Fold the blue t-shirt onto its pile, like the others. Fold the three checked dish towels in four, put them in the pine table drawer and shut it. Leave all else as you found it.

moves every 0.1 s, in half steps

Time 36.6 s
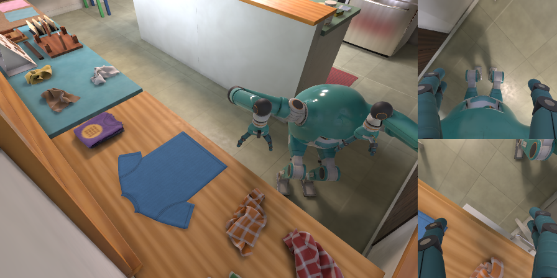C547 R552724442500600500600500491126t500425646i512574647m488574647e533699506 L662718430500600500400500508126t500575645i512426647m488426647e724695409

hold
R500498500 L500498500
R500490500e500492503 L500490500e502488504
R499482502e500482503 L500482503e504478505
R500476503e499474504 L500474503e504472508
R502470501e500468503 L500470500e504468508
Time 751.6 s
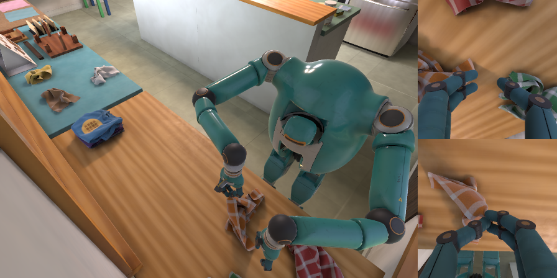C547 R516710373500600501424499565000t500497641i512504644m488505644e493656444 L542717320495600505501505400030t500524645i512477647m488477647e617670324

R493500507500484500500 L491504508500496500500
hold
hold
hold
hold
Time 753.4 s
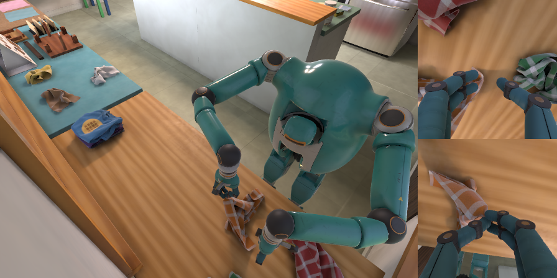C547 R512711372500600500417500555000t500497642i512504645m488505644e493656444 L543718323496600504452502412028t500523645i512478647m488478647e618669323

R494504495500496500500 L503504505498534501500
R494502495500496500500 L503504505498534501500
R491504494500496500500 L503502505497536499500
R491502494500496500500 L503502505497536499500
R492502496500496500500 L503502505498536501500t500499500i500501500m500501500
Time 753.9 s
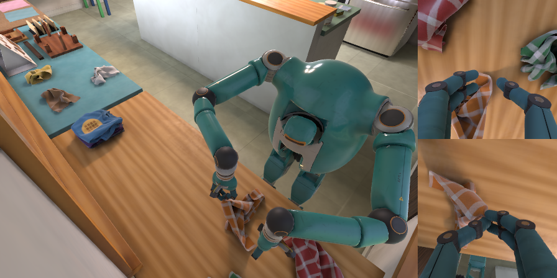C547 R510712371500600500415500552000t500497642i512504644m488505644e493656443 L544719325497600503426500433028t500523645i512478647m488478647e619669323

R494502495500496500500 L503502505498536501500
R493504493498496501500 L503504505498534501500
R493502493498496501500 L502504503498534501500
R492502496500496500500 L502504503498536501500m500501500
R492502496 L501502504498536501500
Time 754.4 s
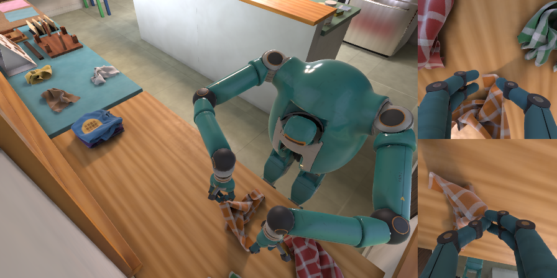C547 R508712369500600500413500549000t500497642i512504644m488505644e494656442 L544720326497600503409499458026t500522645i512479647m488479647e620668322

R493504493500496500500 L501504504497536499500
R493504493 L502504503497536499500
R491502494500496500500 L501504504498536501500m500499500
R491502494500496500500 L501504504498534501500
R494504495500496500500 L500506507500534500500
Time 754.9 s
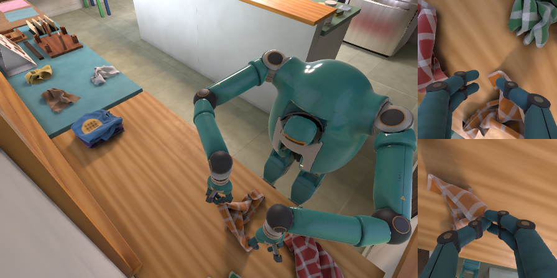C547 R505713367500600500411500546000t500497642i512504644m488505644e495656441 L545721327498600502400498494026t500522645i512479647m488479647e620667322

R494504495500496500500 L500508507500536500500
R491502494498496501500 L498510508497536499500
R491502494498496501500 L497510507497536499500
R491504494500496500500 L497510507500536500500
R493504493 L498510508500534500500
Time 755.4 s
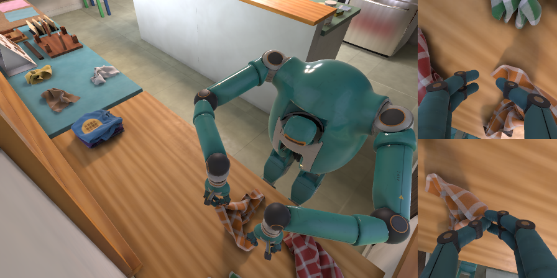C547 R503714366500600500410500543000t500497642i512504644m488505644e495656440 L544724329499600501404498528026t500522645i512479647m488479647e619667322

R493504493500496500500 L498512508498534501500
R493504493 L497514509497536499500
R491504494500496500500 L497514509499536498500
R491504494500496500500 L494514509500536500500
R491504494500496500500 L494514509500536500500
